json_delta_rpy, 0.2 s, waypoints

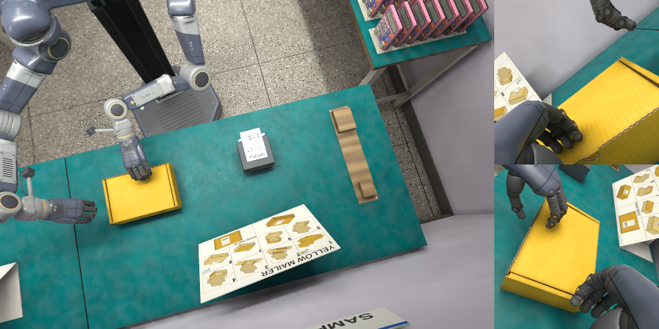R 507 -403 927, -6 -12 -99, 46 88 -14, 46, tips 16 16 125, 21 77 125, 4 77 125, -12 78 122, -27 80 110. L 458 -199 857, 31 -6 -95, -93 20 -32, 46, tips 15 -17 125, 21 -78 125, 4 -77 125, -12 -78 122, -28 -80 109. Base. Camera 813 63 1937, -17 9 -98, 46 89 0

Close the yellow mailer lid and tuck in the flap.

{"right": {"position": {"x": 0.4, "y": 0.1, "z": 0.1}, "thumb": {"thumb_x": -0.2, "thumb_y": -0.2, "thumb_z": 0.0}, "index": {"index_x": 0.0, "index_y": 0.2, "index_z": 0.0}, "middle": {"middle_x": 0.0, "middle_y": -0.5, "middle_z": -0.3}, "ring": {"ring_x": 0.0, "ring_y": -0.2, "ring_z": 0.0}, "little": {"little_x": -0.1, "little_y": 0.0, "little_z": 0.0}}, "left": {"position": {"x": 0.1, "y": 4.0, "z": 14.1}, "rotation": {"roll": 0.1, "pitch": 0.6, "yaw": 0.1}, "grip": 0.46, "thumb": {"thumb_x": 0.1, "thumb_y": -0.1, "thumb_z": 0.0}, "index": {"index_x": 0.0, "index_y": -0.1, "index_z": 0.0}, "middle": {"middle_x": 0.0, "middle_y": 2.6, "middle_z": 0.2}, "ring": {"ring_x": 0.0, "ring_y": -0.3, "ring_z": 0.0}, "little": {"little_x": -0.1, "little_y": 0.2, "little_z": 0.0}}, "base": {"forward": 0.1, "left": 0.1, "turn_left": 0.0}}
